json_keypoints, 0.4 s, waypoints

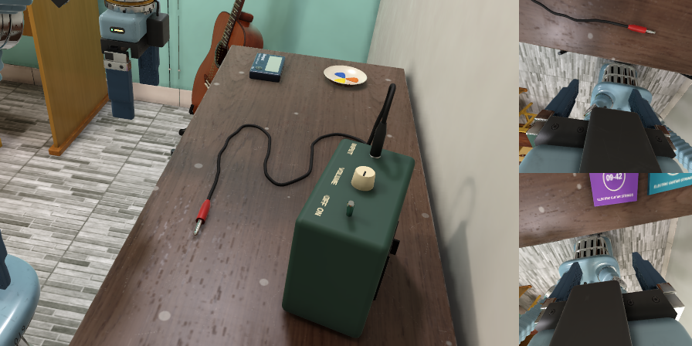R 424 -202 156, 0 0 -100, 0 -100 0, 94. L 425 202 155, 0 0 -100, 0 -100 0, 94. Camera 670 -406 494, -8 80 -59, 98 15 8
{"right": {"points": [424.6, -202.2, 276.3, 424.3, -145.3, 156.3, 424.4, -259.3, 156.4]}, "left": {"points": [425.0, 202.1, 275.0, 424.8, 145.3, 154.9, 424.7, 259.3, 155.2]}}

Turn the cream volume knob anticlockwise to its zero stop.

{"right": {"points": [424.8, -202.5, 278.3, 424.8, -145.5, 158.3, 424.8, -259.5, 158.3]}, "left": {"points": [424.3, 202.5, 276.7, 424.3, 145.6, 156.6, 424.3, 259.6, 156.7]}}
